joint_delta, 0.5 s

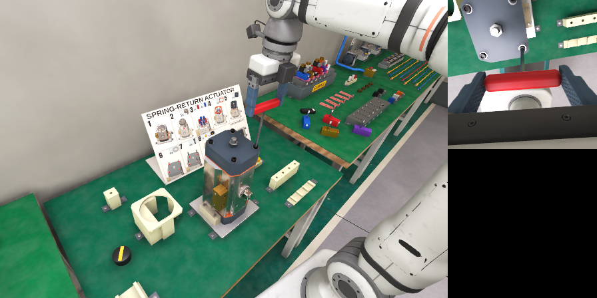R joints -1 -7 100 0 87 -3, 423 10 1161, 1 0 -100, 9 -100 0, 89. Torso joints 393. Base. Camera 59 390 1451, 61 -46 -65, -54 -84 8

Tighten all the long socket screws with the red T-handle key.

R500500503499497535490
